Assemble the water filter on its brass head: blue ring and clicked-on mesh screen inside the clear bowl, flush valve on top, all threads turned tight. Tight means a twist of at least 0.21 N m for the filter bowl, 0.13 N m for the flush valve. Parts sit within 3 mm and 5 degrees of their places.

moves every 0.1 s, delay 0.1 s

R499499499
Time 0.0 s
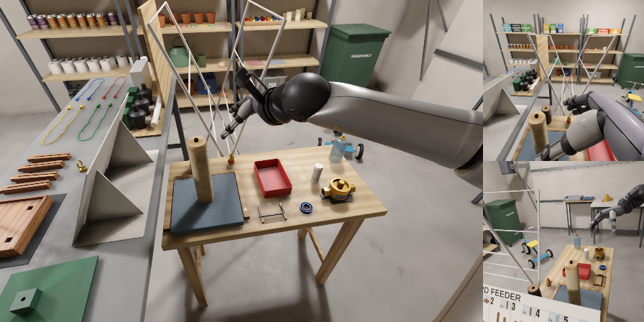C541 R494562355428568511516500599081t513490603i518589604m503590605r489590602e583541284

Rm500499500
Ri498500500m500484499r500491501
Ri496500500m500463488r500464495
Ri496500500m501453468r502446473
Ri497500500m502464463r502456456
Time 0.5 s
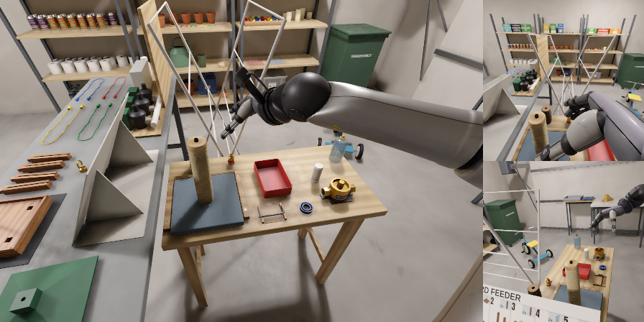C541 R494562355428568511516500599073t513490603i515589604m503563600r489566601e583541284

Rm501484473r502480460
Rr501497478
Rm500498494
Rt500501500m501499496r500500497
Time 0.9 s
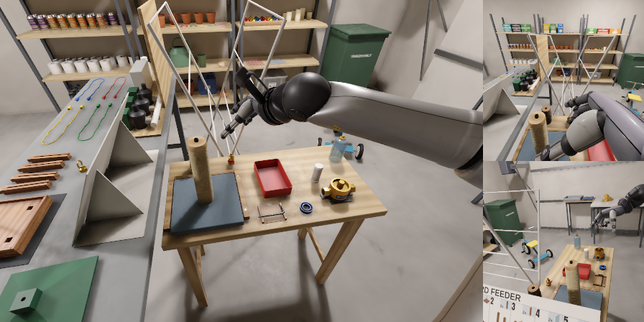C541 R494562355428568511516500599061t513489603i513589604m505537566r492534557e583541284

R502504500t500509501i500492501
R508509500500501500500i500489501
R519522501500503500500t500508501i500492501
R532535503500506500500t500506500i500494500
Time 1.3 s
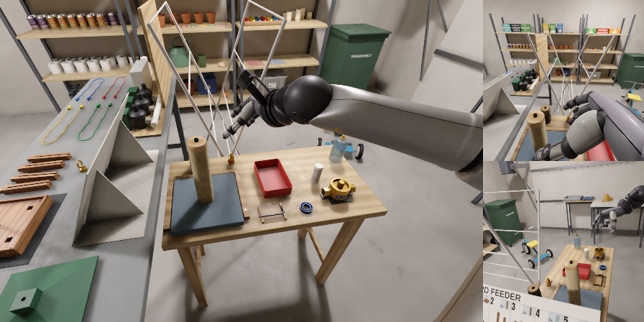C541 R495564356428568512516500599048t513497604i513580605m506536563r491534555e584542283

R543547504500508501500t500506501i500494501m500500499
R549553504500509501500t500518500i500482500m500500498r500500498
R551557504500509501500t500506500i500494500m500500499r501500500
R552558504501509501500t501514499i501487499m500500498r500500498
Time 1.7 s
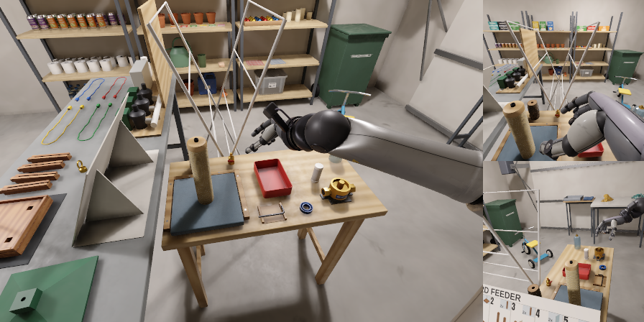C541 R509579357428567518525500597030t513509605i513567606m506536562r491534554e592552280

R552559505501509500500t500492500i500510500m500500501r500500501
R552559504500509500500
R553559505500509500500
R553559505500509501500r500500501
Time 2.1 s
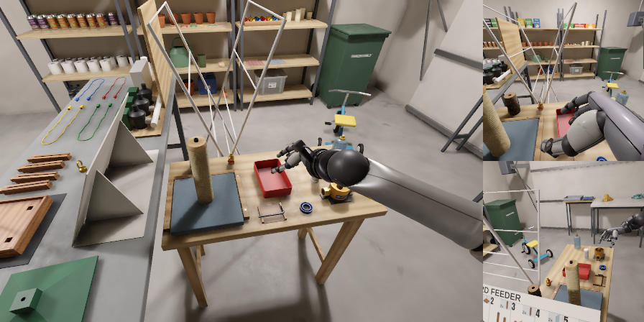C541 R529600360430566526535500594038t513505605i513575606m506536562r492534555e602576270

R553559505500509501500
R553559505500509501500
R553559504501509500500
R553559504501510500500
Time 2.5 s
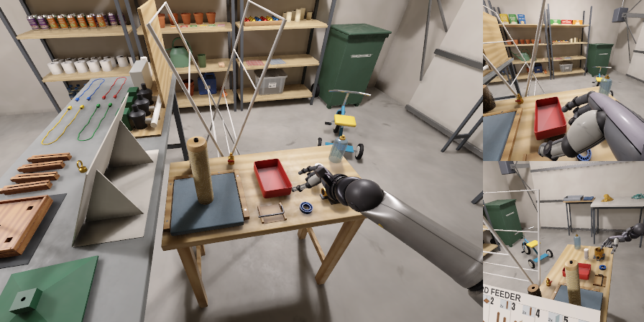C541 R544617362431565532543501590040t513503605i513576606m506536562r492534555e603588263

R552558504501509500500
R550555505500509501500
R543547504500508501500
R533535503500506500500
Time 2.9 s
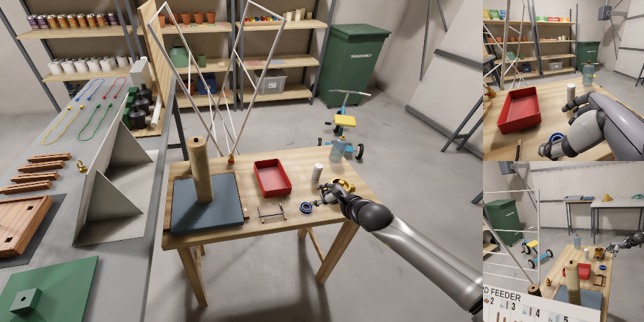C541 R563638364435564540553500585041t513503605i513576606m506536562r492534556e603595256

R520522502
R510511501
R503504500500501500500
hold
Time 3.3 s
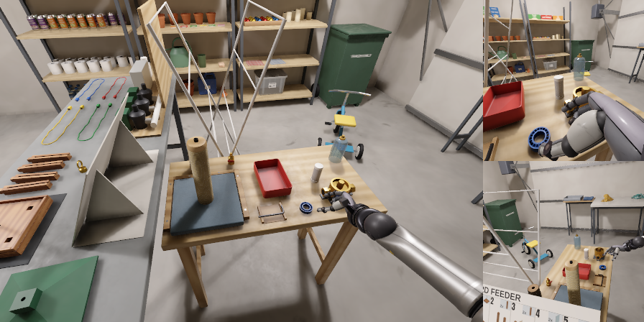C541 R568643364436564542555500583041t513503605i513576606m506536562r492534556e603596256

hold
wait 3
R498498500
hold
hold
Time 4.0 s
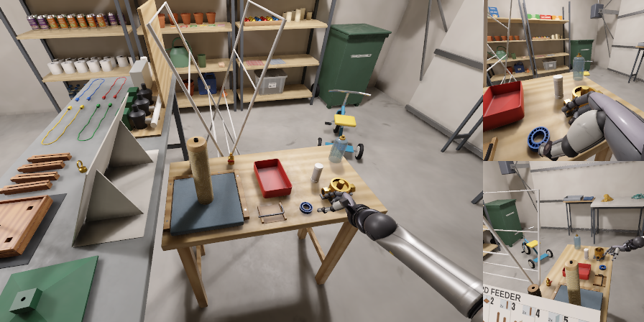C541 R568643364436564543556500583041t513503605i513576606m506536562r492534556e603596256

hold
hold
Re501495503
Re503486506
Re504479508
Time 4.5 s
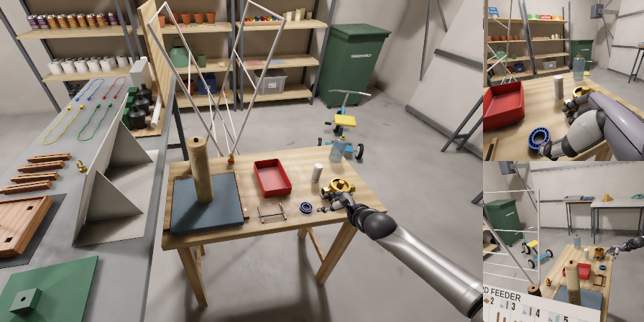C541 R568643364436564543556500583041t513503605i513576606m506536562r492534556e603595257

Re503478511
Re502480510
Re502480508
Re501483508
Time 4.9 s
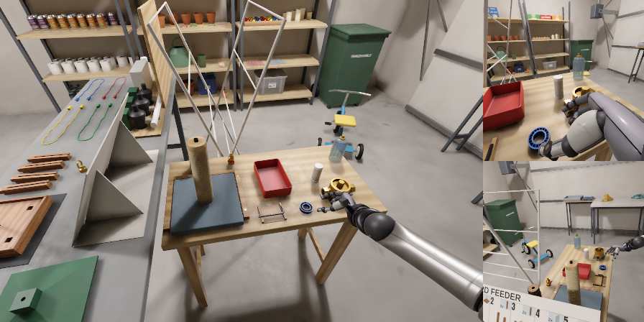C541 R568643364436564543556500583041t513503605i513576606m506536562r492534556e604588260

Re501484507
Re500487508
hold
Re501489506
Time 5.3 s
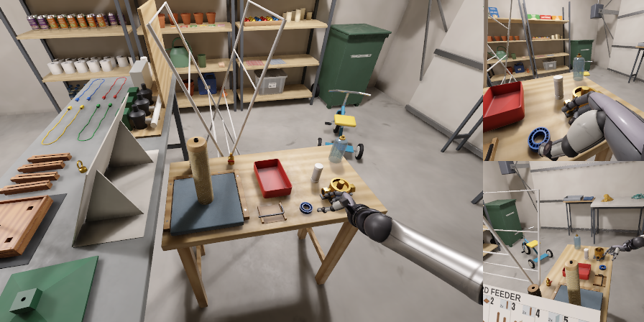C541 R568643364436564543556500583041t513503605i513576606m506536562r492534556e604585261

R498500501
R496503502
R492507504
R488514508
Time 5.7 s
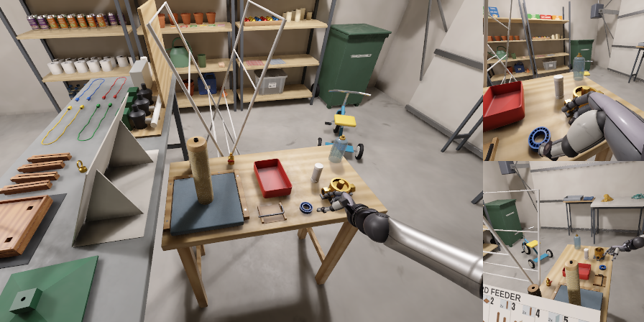C541 R568643364436564543556500583041t513503605i513576606m506536562r492534556e604582263

R485519511
R483522514
R481523513
R482523511
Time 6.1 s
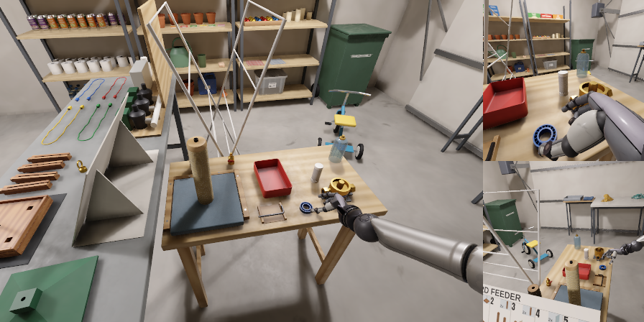C541 R563650368437565543556500583041t513503605i513576606m506536562r492534556e599577276

R485521508
R490518505
R494514503
R497509501
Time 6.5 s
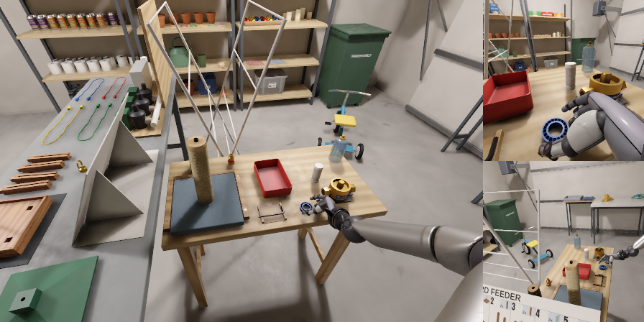C541 R559657371436564542556500583041t513503605i513576606m506536562r492534556e594578284

R498505501
R499502500
hold
hold
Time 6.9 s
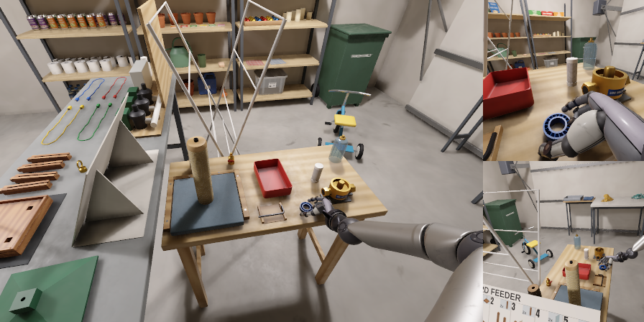C541 R559659371436564543556500583041t513503605i513576606m506536562r492534556e593579285

Ri500499500
Rt500508500i500491500
Rt500509500i500490500
Rt500509499i500491499
R500499499t499508499i499496499
Rt499507500i499495500
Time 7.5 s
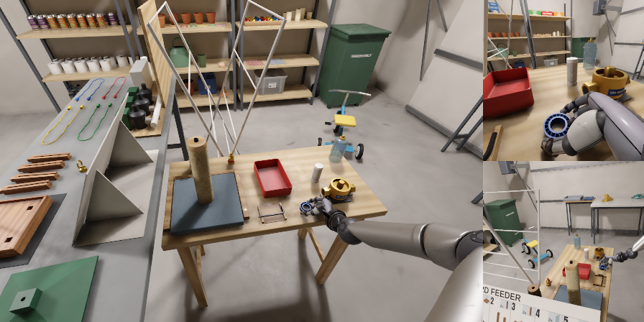C541 R558659371436564542556500583027t513511605i513566605m506536562r492534556e593579285

Rt500501500i500495500
Rt501506499i502488498m500500498r500500498
Rt501512498i502483497m500500497
Rt501514498i502486497r500500497
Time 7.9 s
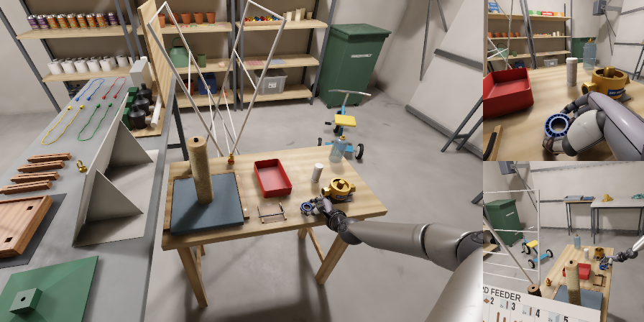C541 R559659371436564542556500583026t513511605i513563605m506536562r492534555e593579285

R499499500t501518497i501485497m500500497
Ri501485497m500500497r500500498
Rt501513498i501489498r500500498
Rt500507499i501493499m500500497r500500498
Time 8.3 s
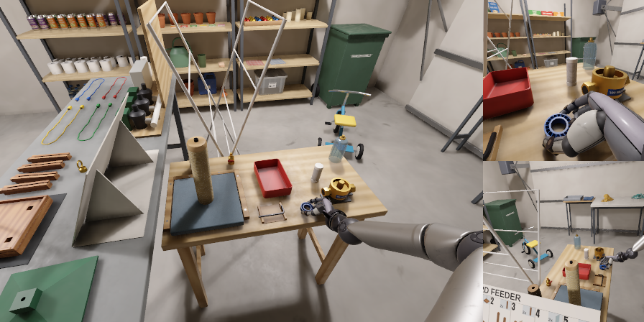C541 R559659371436564543556500583025t513512604i513563605m506536558r492534552e593579285

Rr500500498
Rm500500498r500500498
Rm500501498r500501498
hold
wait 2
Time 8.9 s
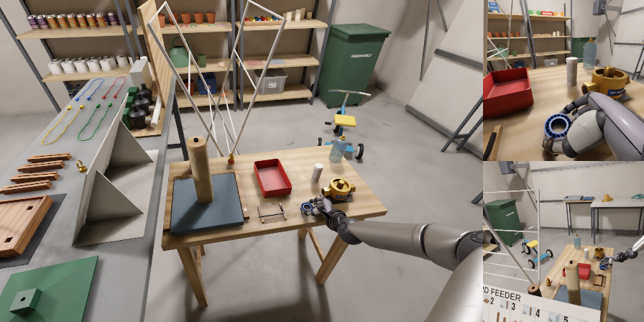C541 R559659371436564542556500583026t513511604i513563605m506537554r492535548e593579285

hold
R499496499
R499491499
R503481502
R509470505500502499500
R520461511501503500500
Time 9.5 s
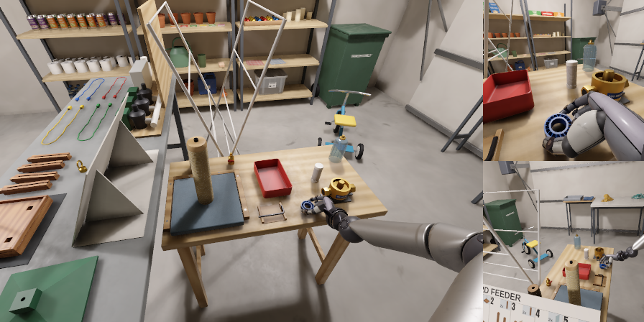C541 R559656372436564543556500583026t513511604i513563605m506537554r492535548e594578284

R529457516500504500500
R539458521500505500500
R545461525500506500500
R549468527500506500500
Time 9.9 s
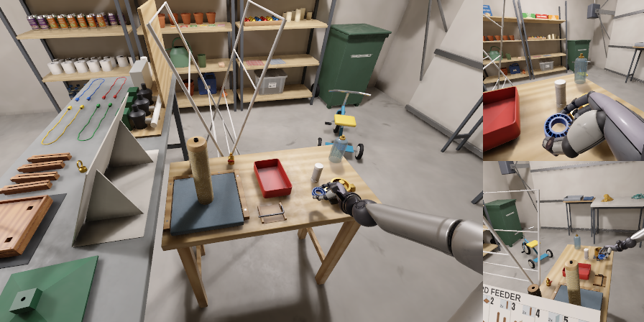C541 R571641378439564546560500580026t513511604i513563605m506537554r492535548e597573279

R553477530500507500500
R554487530500507500500
R552496529500507500500
R543501523500506500500i500493499r500501499
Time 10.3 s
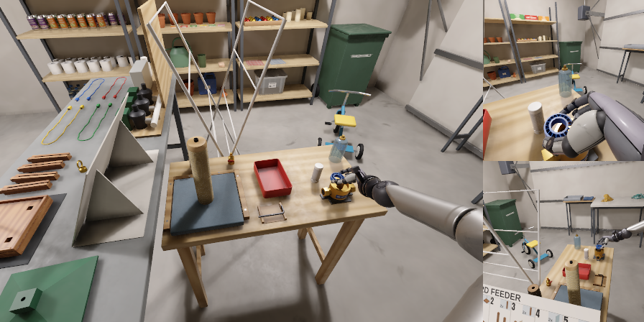C541 R586636387442564550565501576026t513511604i513563605m506537554r492535548e596573281

R532503516501505500500t501510499i500491499
R518502509t501509499i500492499
Rt501508499i501493499
R502499501
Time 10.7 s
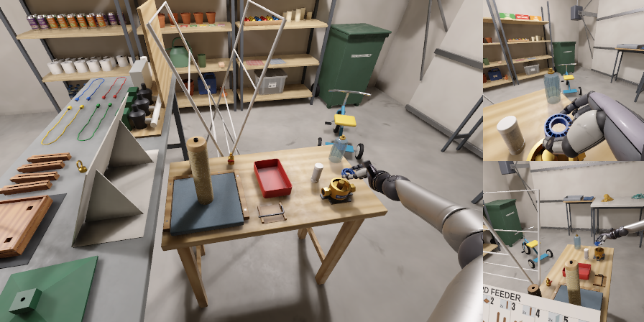C541 R597637393444564553569500572026t513512604i512563605m506537554r492536548e593579285

R500498500500501499500
hold
R499499499
hold
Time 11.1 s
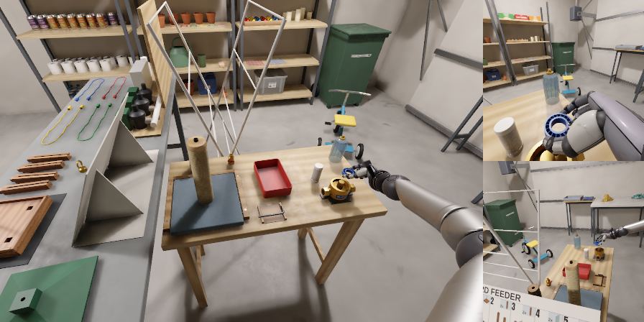C541 R597637393445564553569500572026t513512604i513563605m506537554r492536548e593579285

R498499498
R495498496
R490498493
R483498488499500499500
R480500484
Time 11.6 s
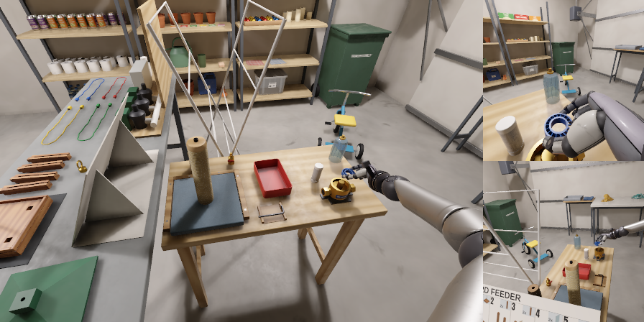C541 R596637392445564553570500572026t513512604i513563605m506537554r492536548e594578285

R483504485499500499500
R488508489
R494511494
R497513497
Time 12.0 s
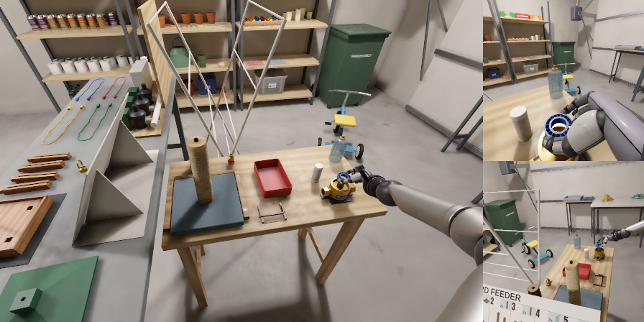C541 R591639388446566553570500572026t513512604i513563605m506537554r492536548e595575283

R498512499
R499511499
R499508499t500507500i501492499
R499505499
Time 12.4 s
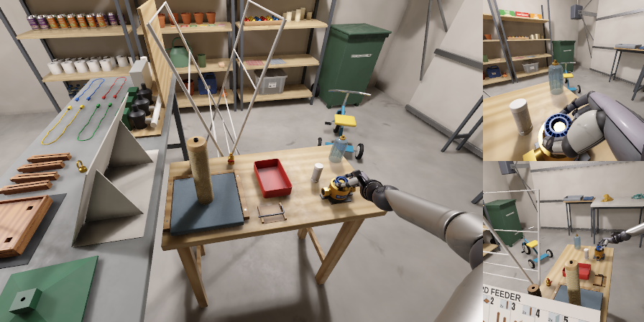C541 R590642388446566553570500572026t513512604i513564605m506537554r492536548e595577283

hold
hold
hold
R499499499
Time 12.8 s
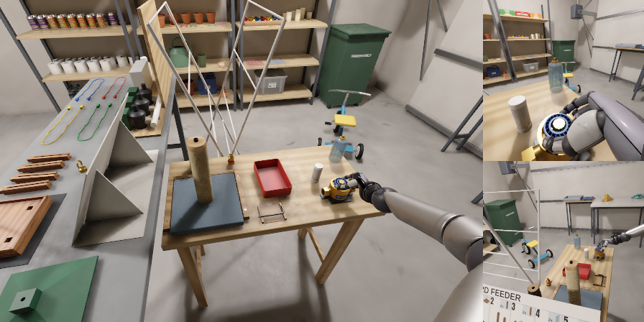C541 R590644387446566553570500572026t513512605i513563605m506537554r492536548e595579283

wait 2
Rt499507499i500493499
Rt500503500i500497500
Rt500499500i500501500
Rt500498500i500502500
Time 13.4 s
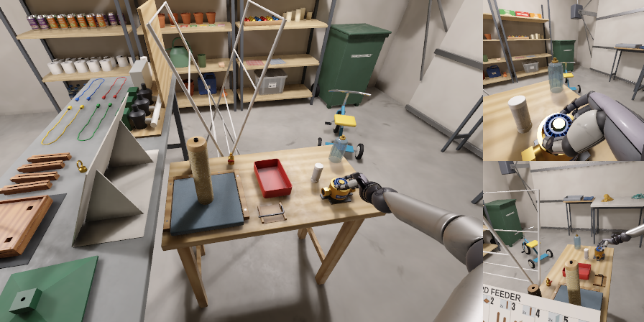C541 R590644387446566553570500572027t513511605i513564605m506537554r492536548e595579283

Rt500497500i501503500
Rt500496500i501504500
Rt499494500i500508500m500499503r500499503
Rt499496500m500500505r500498505
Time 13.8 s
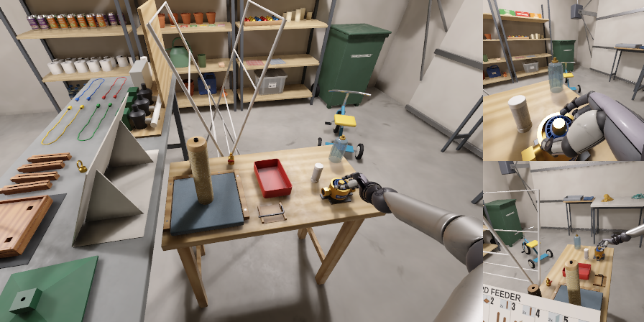C541 R590644387446566552569500572032t514508605i513568605m506537554r492536548e595579283

Rt499499500i499503500m500500505r500498505
Rm500500505r500499505
hold
Rt500501500m500500503
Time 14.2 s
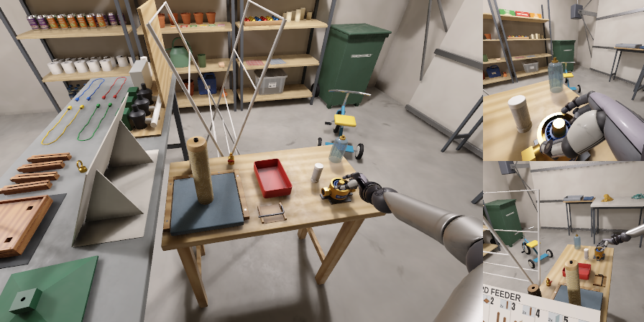C541 R590644387446566552570500572036t513506605i513572605m506537560r492534554e595579283

R499498500
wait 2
R499494499
R500489497
R499480495500498500500
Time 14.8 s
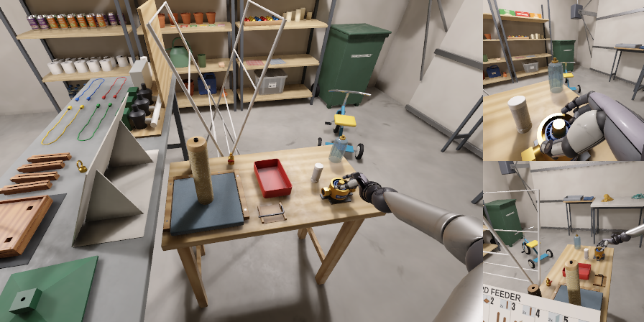C541 R590644387446566552570500572036t513506605i512572605m506537562r492534555e595579283

R497472493500497500500
R486470490500492500500
R464476488501484501500
R442484486501475501500
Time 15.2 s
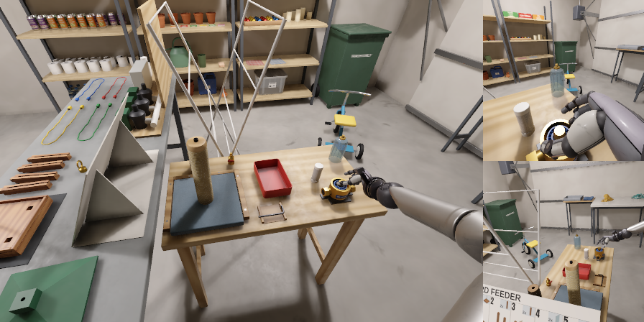C541 R588636385443566550566500575036t513506605i512572605m506537562r492534555e597572280

R428490485501470502500
R423491485501468502500
R422492485501467502500
R420492485501467502500
